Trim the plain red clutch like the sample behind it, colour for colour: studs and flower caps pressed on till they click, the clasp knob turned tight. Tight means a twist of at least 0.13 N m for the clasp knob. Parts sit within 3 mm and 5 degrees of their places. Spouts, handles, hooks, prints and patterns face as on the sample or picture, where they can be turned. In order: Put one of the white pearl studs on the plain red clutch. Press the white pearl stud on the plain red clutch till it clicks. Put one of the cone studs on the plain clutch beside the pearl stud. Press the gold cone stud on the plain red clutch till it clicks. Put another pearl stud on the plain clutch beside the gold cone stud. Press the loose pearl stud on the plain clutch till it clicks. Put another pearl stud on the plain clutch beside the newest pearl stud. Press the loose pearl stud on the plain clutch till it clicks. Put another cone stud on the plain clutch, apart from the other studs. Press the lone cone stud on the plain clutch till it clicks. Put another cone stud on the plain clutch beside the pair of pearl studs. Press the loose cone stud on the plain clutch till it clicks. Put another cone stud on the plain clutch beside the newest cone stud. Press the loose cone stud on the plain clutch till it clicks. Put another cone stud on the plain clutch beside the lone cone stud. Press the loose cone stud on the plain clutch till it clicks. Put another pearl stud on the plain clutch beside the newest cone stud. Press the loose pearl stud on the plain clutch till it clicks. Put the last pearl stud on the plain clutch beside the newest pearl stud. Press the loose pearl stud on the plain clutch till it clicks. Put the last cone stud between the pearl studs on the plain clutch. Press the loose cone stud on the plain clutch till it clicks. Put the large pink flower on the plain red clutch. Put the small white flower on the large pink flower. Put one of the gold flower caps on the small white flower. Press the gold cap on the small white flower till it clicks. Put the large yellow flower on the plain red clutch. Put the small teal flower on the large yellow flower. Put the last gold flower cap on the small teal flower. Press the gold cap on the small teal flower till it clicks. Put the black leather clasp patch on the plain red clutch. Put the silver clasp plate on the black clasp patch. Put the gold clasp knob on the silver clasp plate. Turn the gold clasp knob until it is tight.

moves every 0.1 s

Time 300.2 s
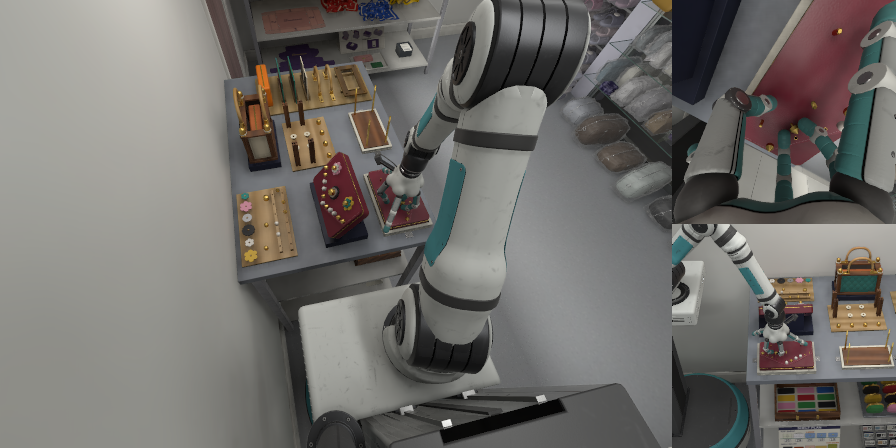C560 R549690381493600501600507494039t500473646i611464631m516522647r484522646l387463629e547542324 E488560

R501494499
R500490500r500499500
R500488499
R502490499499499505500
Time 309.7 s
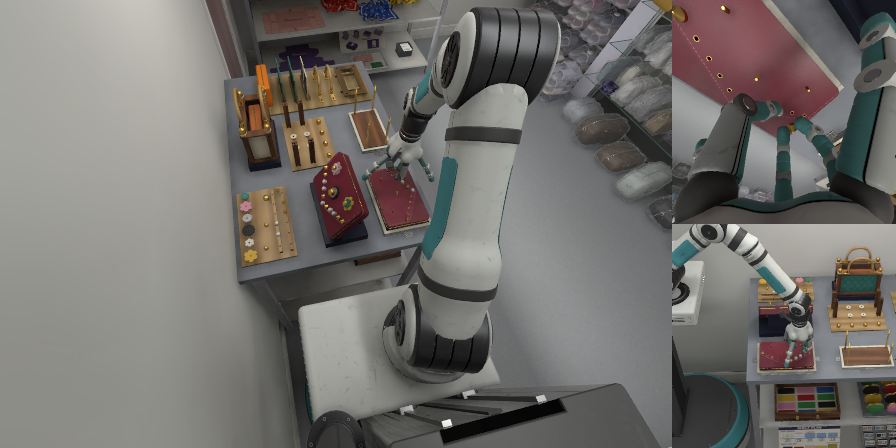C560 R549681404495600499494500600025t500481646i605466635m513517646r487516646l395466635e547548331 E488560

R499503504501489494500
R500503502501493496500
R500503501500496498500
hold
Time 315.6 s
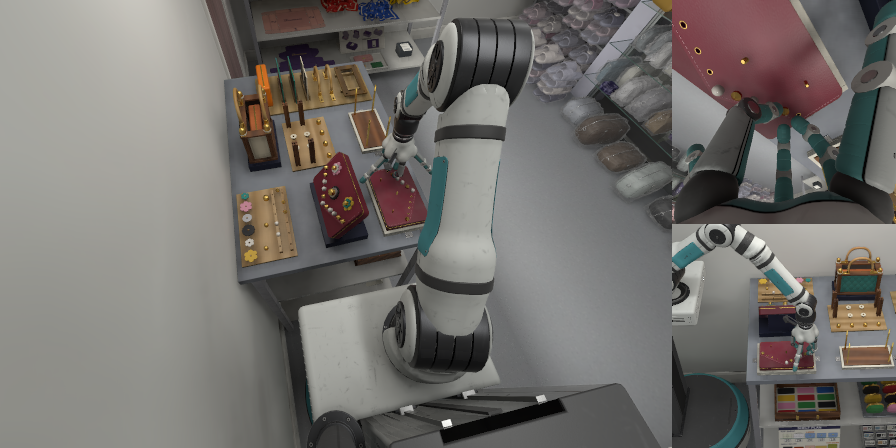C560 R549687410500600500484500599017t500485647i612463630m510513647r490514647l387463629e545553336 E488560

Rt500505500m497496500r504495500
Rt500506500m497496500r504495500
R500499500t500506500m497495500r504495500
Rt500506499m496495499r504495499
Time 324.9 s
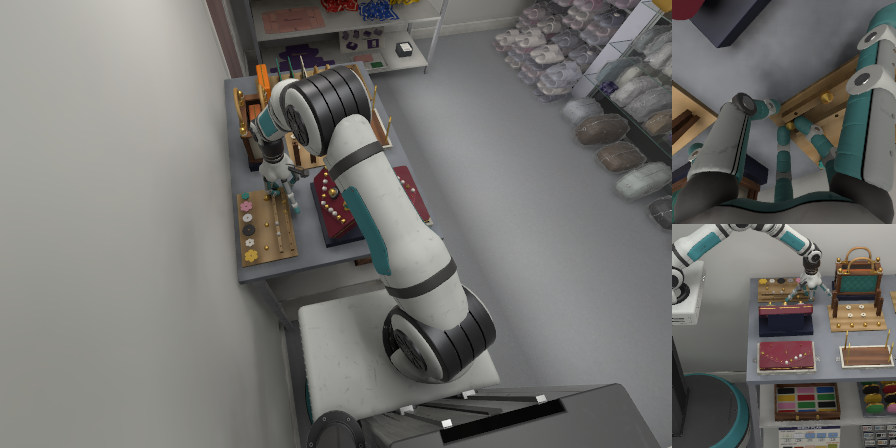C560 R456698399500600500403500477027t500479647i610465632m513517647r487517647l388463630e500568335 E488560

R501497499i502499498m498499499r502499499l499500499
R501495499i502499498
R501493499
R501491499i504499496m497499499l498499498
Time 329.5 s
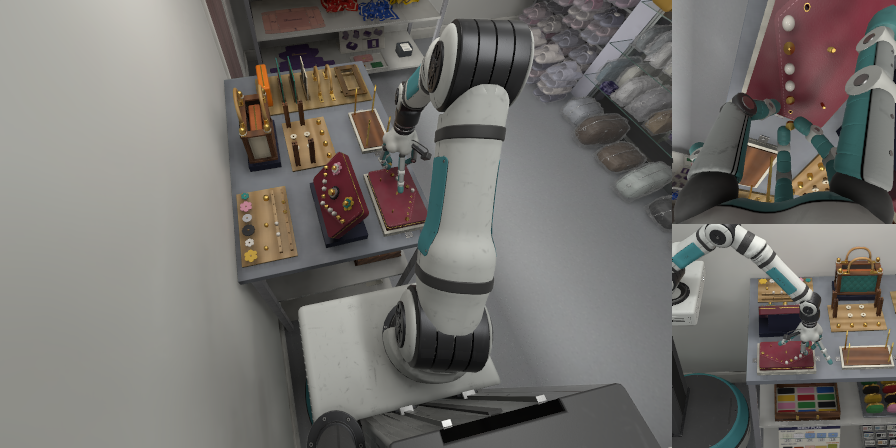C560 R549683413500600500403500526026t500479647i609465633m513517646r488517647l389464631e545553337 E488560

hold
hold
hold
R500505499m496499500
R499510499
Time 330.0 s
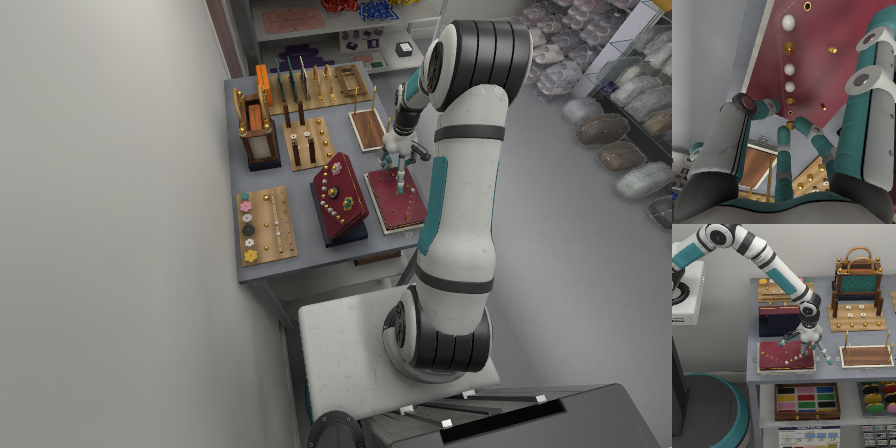C560 R549685413500600500403500526026t500479647i609465633m513517647r488517646l389464631e545554337 E488560

R499511499
R500509499
R500507499
R501504499r504500499
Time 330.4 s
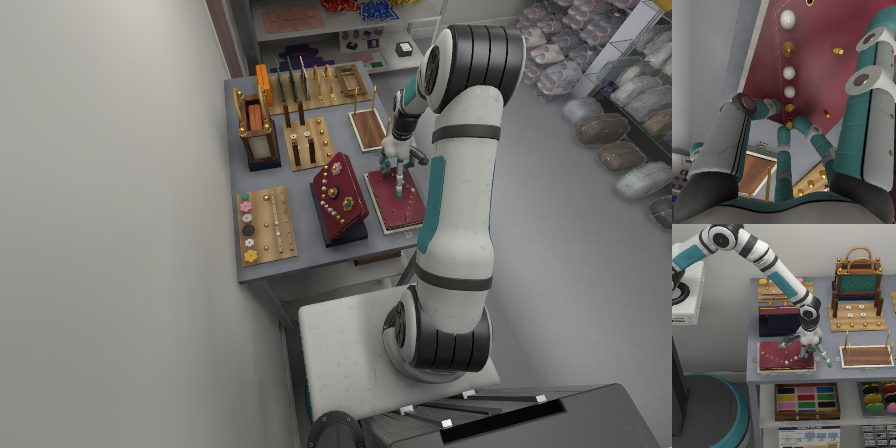C560 R549689413500600500403500526026t500479647i609465633m512517647r488517647l389464631e545556339 E488560

Rm496499498
hold
R500499499
hold
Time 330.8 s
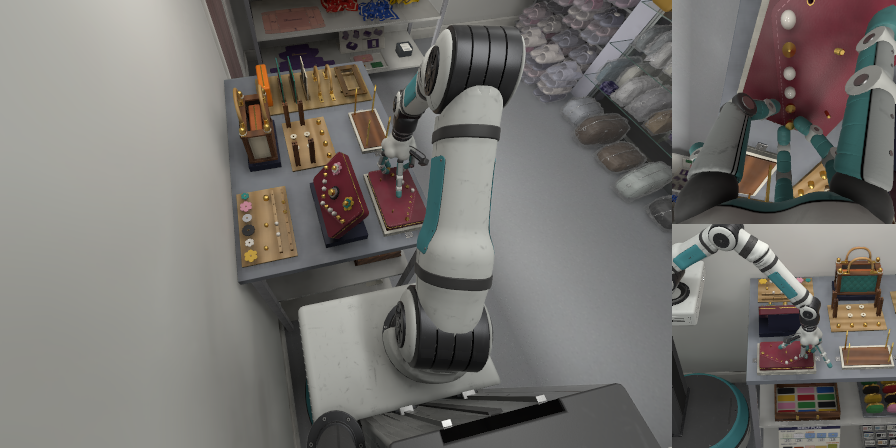C560 R549689413500600500403500526026t500479647i609465633m512517647r488517647l389464631e545556339 E488560

hold
R500500499
R500502499
R500502499r503501499
R501502499
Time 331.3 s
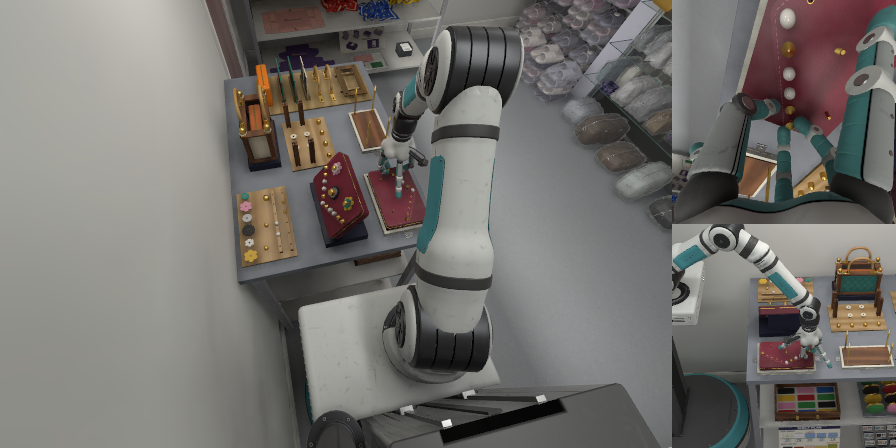C560 R549690413500600500403500526026t500479647i609465633m512517647r488517647l389464631e545556339 E488560

hold
hold
hold
hold
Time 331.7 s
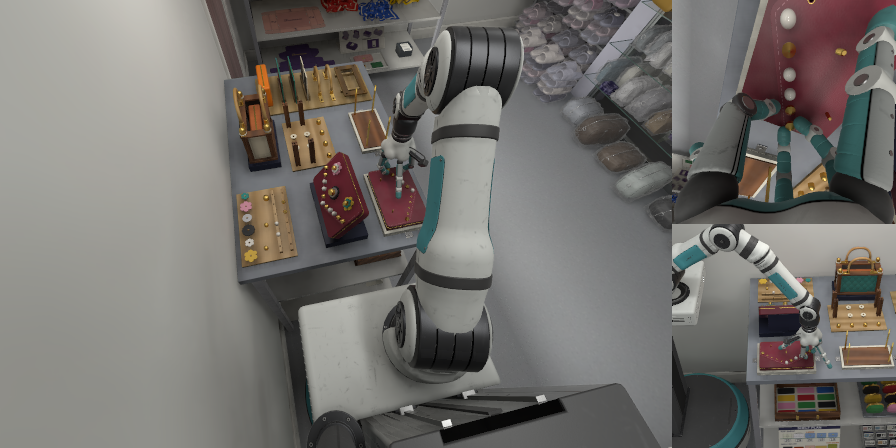C560 R549690413500600500403500526026t500479647i609465633m512517646r487518646l389464631e545557340 E488560

R500500499m497500499
R500501499r504499500
hold
hold
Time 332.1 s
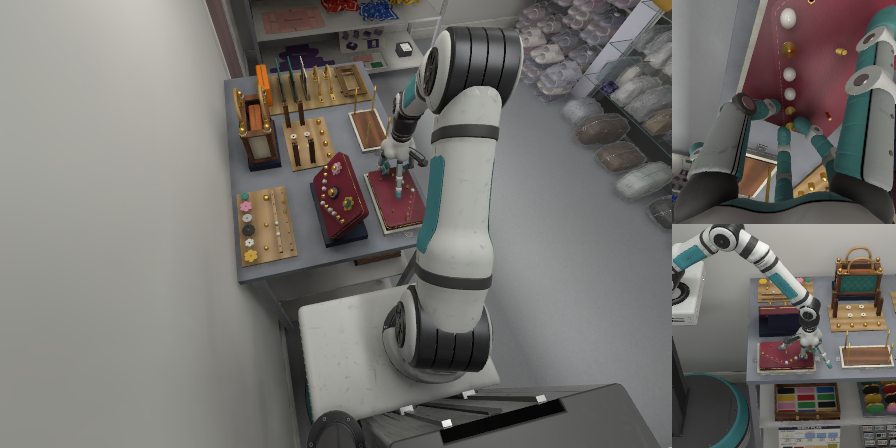C560 R549690413500600500403500526026t500479647i609465633m512517646r488517647l389464631e545557340 E488560

hold
Rt500499500
hold
hold
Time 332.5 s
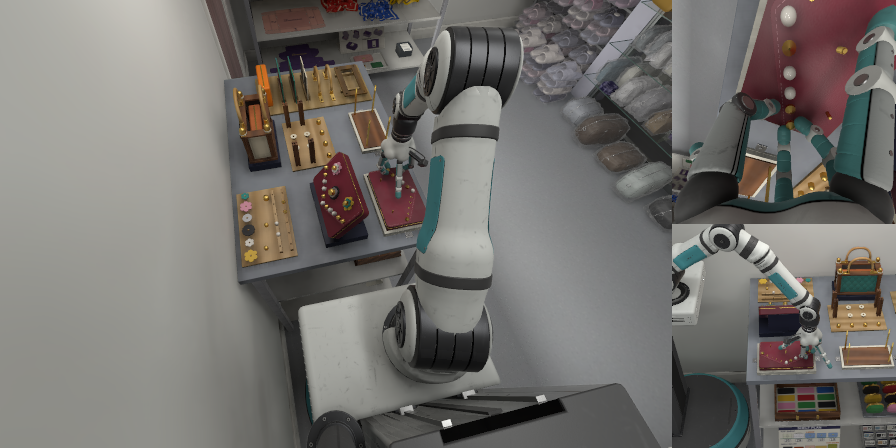C560 R549690413500600500403500526026t500479646i609465633m513517647r488516647l389464631e545557340 E488560

Rm496499499r503501499
hold
hold
hold
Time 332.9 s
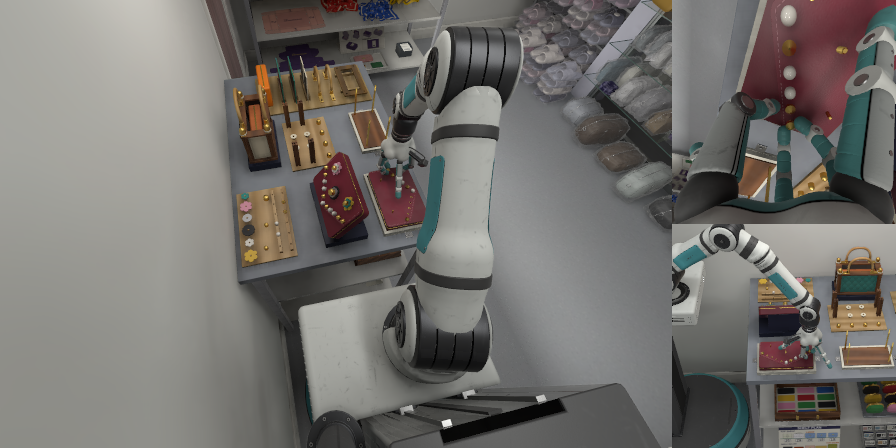C560 R549690413500600500403500526026t500479646i609465633m513517647r488517646l389464631e545557340 E488560

R501500499
R502500498t500498500m497501499r501503499
Rt500497500
R503500498t500497500m498502499r501503499
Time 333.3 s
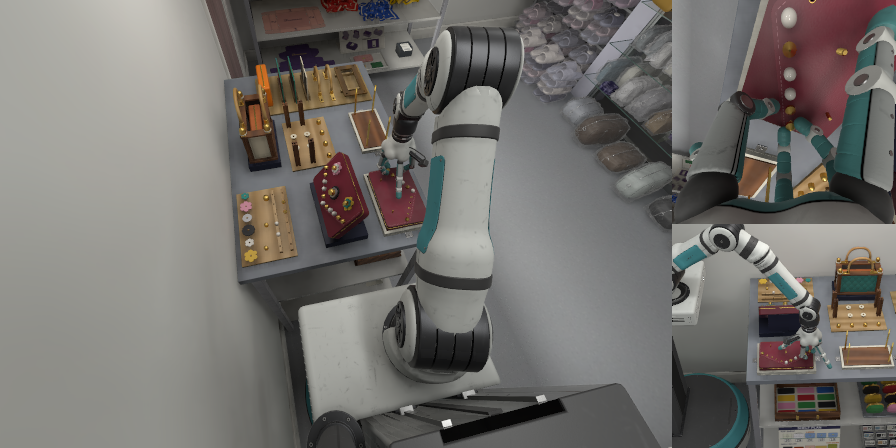C560 R549690413500600500403500526029t500478646i609465633m512518646r487519646l389464631e545557340 E488560

Rt500496501m499502500r501503500
R502500499t500495501m500503500r500504500
Rt500493501m502504500r499504500
Rm502504500
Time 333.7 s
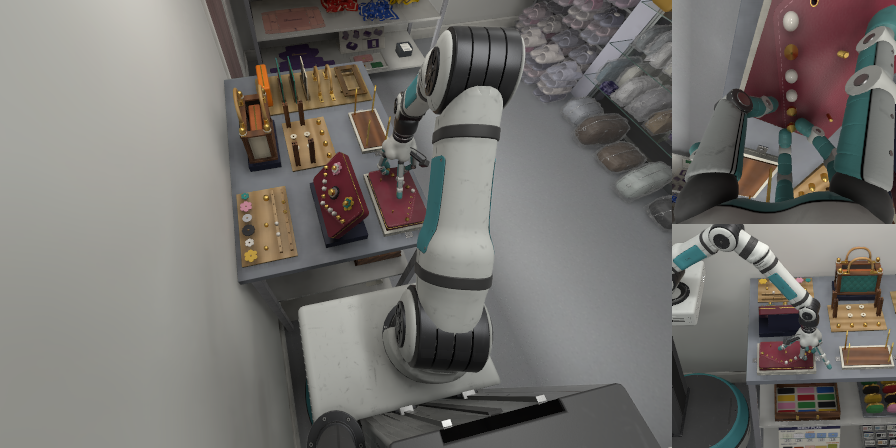C560 R550690413500600500403500526035t500474646i609465633m513521646r486522646l389464631e546557340 E488560

Rt500495501m502503500r498502501
Rm502501500r498500500
Rt500501500i503499497m501498500r499498500l499500499
Ri501499499l501500501
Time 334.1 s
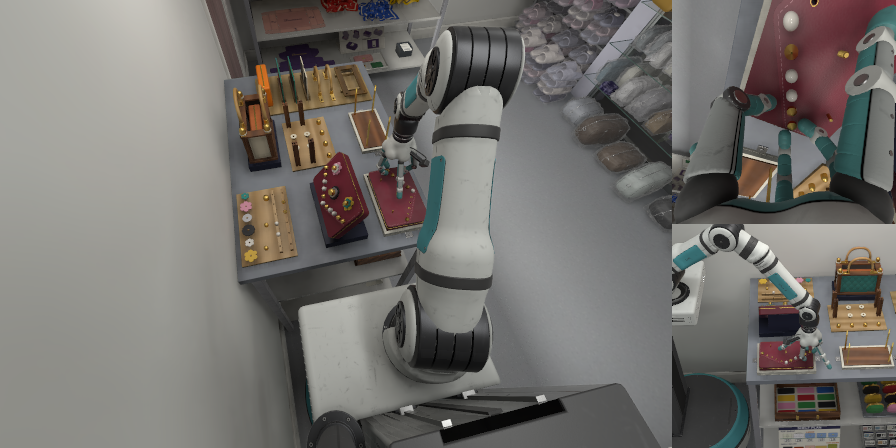C560 R550690413500600500403500526039t500472646i609465633m515522646r484523646l389464631e546557340 E488560

Rt500502500
Ri500499499l501500501
R500499499t500503499m499498499r501498499
R500496499t500506497i499501501m497496498r503496498l503501502
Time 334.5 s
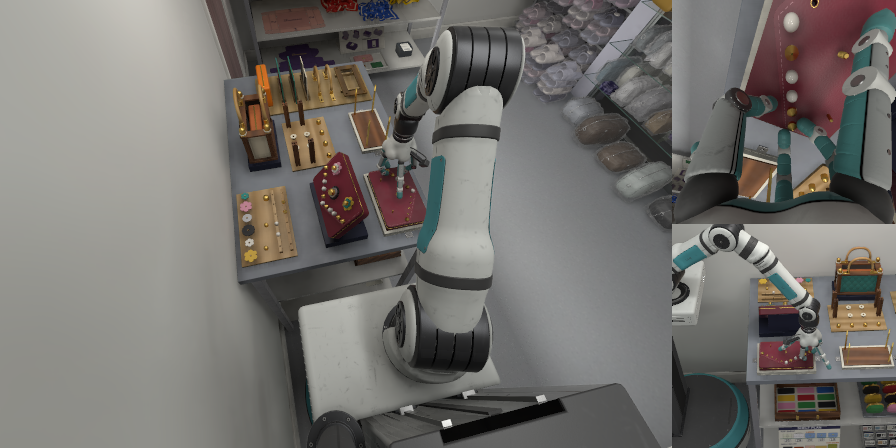C560 R550690413500600500403500526035t500475646i606465635m515520646r485521646l390464632e546556340 E488560

R500492499t500499501i503499497m501501501r499500501l497499497
R500490499
R500491499t500498502i507498493m501501502r499501502
R497495500t500504500m498497500r502497500
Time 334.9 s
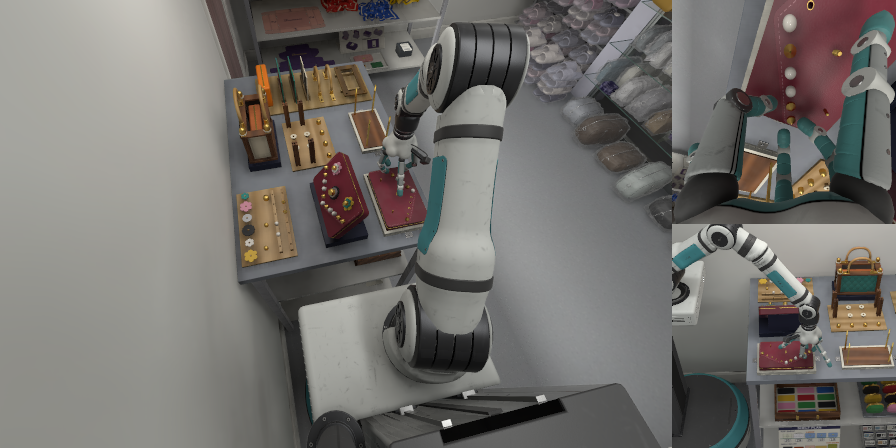C560 R549687413500600500403500526036t500474647i607465635m515521647r484521647l388463630e545555338 E488560

R495498501t500506500m497496500r503496500
R493499501t500505500m497496500r504496500
R493499501t500505500m497496500r503496500
R493499501t500505500m497496500r503495500
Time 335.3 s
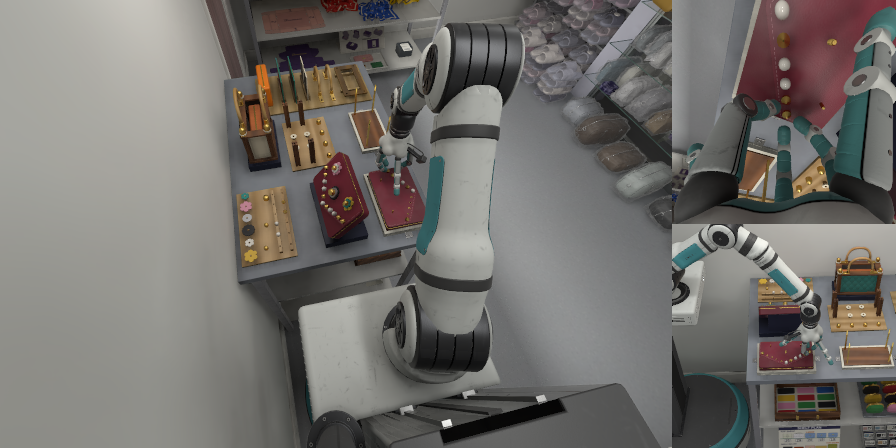C560 R547687413500600500403500526023t500481647i608465634m512516647r488516647l387463629e544555338 E488560

R494499501t500505500m497495500r503495500
Rt500505500m497496500r503495500
Rt500505500m496495500r504495500
Rt500505500m496495500r504495500
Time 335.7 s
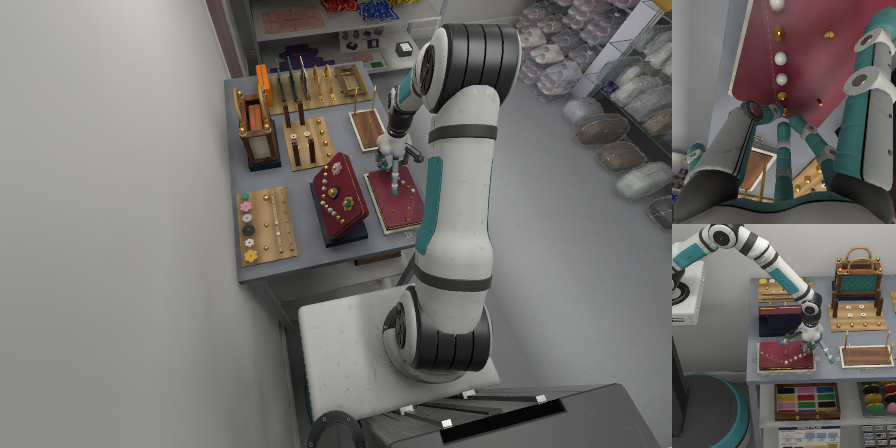C560 R545687414500600500403500526011t500487647i608465634m508511647r492511647l387463629e543555338 E488560

Rt500505499m496495499r504495499
Rt500505500m496495499r504494500
R500500499t500505500m495494502r505494502
R500503499t500505500r505495501
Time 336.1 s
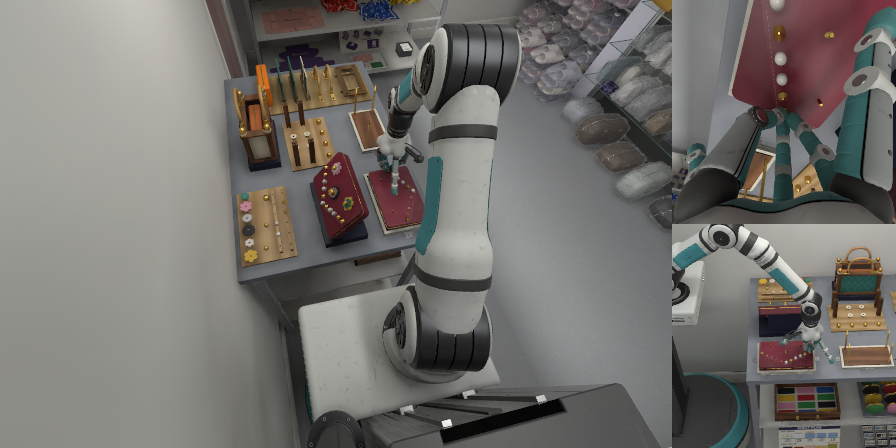C560 R545687414500600500403500526002t500493647i608465634m507507651r493507651l387463629e543555339 E488560

R500506499t500505497m494494496r507493496l501500501
R501507500t500517489i502499498m486483487r515482488l504501504
R501507499t500516490i500500499m488485489l506502505
R501509498t500510494m490489492r509489493l504502504
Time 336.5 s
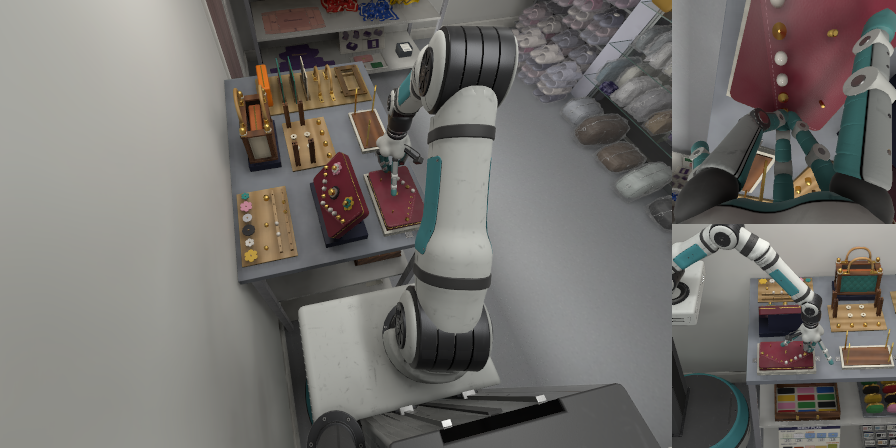C560 R545688415500600500403500526000t500496646i606466635m506505650r496503650l392465633e543556340 E488560

R501513498t500505497i501500499m492492495r506493496
R500516498t500504498i503499497m492493495r506494496l502501501
R501518498l499500499
R501521497
